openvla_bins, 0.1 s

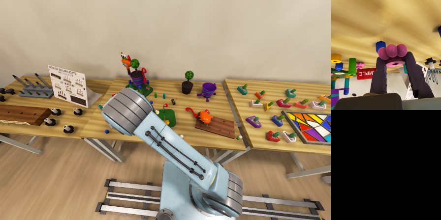R -299 72 751, -35 26 90, -71 55 -44, 26. Base. Camera 693, 0 -63 -78

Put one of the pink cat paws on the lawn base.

139 124 124 128 119 117 58 128 128 128
